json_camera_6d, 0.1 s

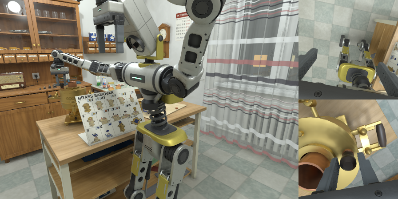R -630 -111 1270, 0 96 27, -97 7 -25, 35. L -119 -153 538, 1 96 27, -62 -21 76, 110. Base. Camera 524, -1 -96 -27
{"right": {"position": [-0.630, -0.111, 1.270], "rotation": [0.260, 0.259, -0.930, -0.966, 0.074, -0.249], "gripper": 0.035}, "left": {"position": [-0.119, -0.153, 0.538], "rotation": [-0.787, 0.172, -0.592, -0.617, -0.206, 0.760], "gripper": 0.110}, "base": [0.000, 0.000, 0.000]}

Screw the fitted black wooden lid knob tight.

{"right": {"position": [-0.630, -0.111, 1.270], "rotation": [0.670, 0.196, -0.716, -0.742, 0.182, -0.645], "gripper": 0.035}, "left": {"position": [-0.119, -0.153, 0.539], "rotation": [-0.787, 0.172, -0.592, -0.617, -0.206, 0.760], "gripper": 0.110}, "base": [0.000, 0.000, 0.000]}
